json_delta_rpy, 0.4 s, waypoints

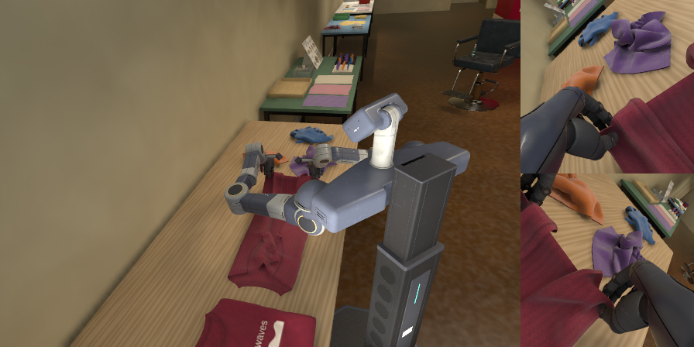R 496 -78 921, 5 -2 -100, 92 -40 5, 3, tips 17 41 122, 21 59 125, 4 59 125, -13 54 122, -27 56 109. L 647 75 921, 3 -4 -100, -68 73 -5, 4, tips 16 -37 124, 21 -56 126, 4 -56 125, -12 -50 122, -28 -52 110. Base. Camera -575 688 1801, 77 -35 -54, -47 -88 -9

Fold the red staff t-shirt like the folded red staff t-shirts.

{"right": {"position": {"x": -22.7, "y": 22.3, "z": 51.2}, "rotation": {"roll": -1.5, "pitch": -2.8, "yaw": 0.0}, "grip": 0.00, "thumb": {"thumb_x": 0.3, "thumb_y": 10.4, "thumb_z": -4.2}, "index": {"index_x": -0.6, "index_y": -8.5, "index_z": -3.1}, "middle": {"middle_x": -0.1, "middle_y": -3.1, "middle_z": -1.3}, "ring": {"ring_x": 0.0, "ring_y": -0.1, "ring_z": 0.0}, "little": {"little_x": 0.1, "little_y": 0.0, "little_z": 0.0}}, "left": {"position": {"x": -22.1, "y": 22.3, "z": 51.3}, "rotation": {"roll": -2.8, "pitch": -2.0, "yaw": 0.1}, "grip": 0.00, "thumb": {"thumb_x": 1.0, "thumb_y": -16.8, "thumb_z": -6.1}, "index": {"index_x": -1.0, "index_y": 12.9, "index_z": -3.9}, "middle": {"middle_x": 0.2, "middle_y": 5.5, "middle_z": -2.0}, "ring": {"ring_x": 0.0, "ring_y": 0.6, "ring_z": 0.0}, "little": {"little_x": 0.0, "little_y": 0.6, "little_z": 0.0}}, "base": {"forward": 0.1, "left": 0.0, "turn_left": 0.0}}
